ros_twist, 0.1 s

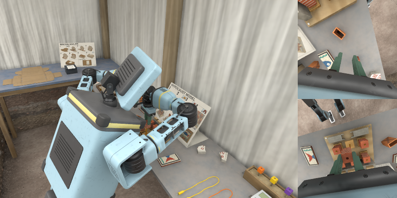R 407 58 992, 0 -1 -100, 21 98 -1, 29. L 489 317 961, 0 -1 -100, -67 74 -1, 32. Base. Camera -292 -731 1738, 58 65 -48, 76 -65 4

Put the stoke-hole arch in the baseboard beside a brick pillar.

right_twist: {linear: {x: 0.004, y: 0.029, z: -0.017}, angular: {x: 0.02, y: -0.01, z: 0.03}}
right_gripper: {position: 0.022}
left_twist: {linear: {x: 0.003, y: 0.166, z: -0.004}, angular: {x: -0.04, y: -0.01, z: 0.57}}
left_gripper: {position: 0.032}
cmd_vel: {linear: {x: 0.000, y: 0.000}, angular: {z: 0.00}}
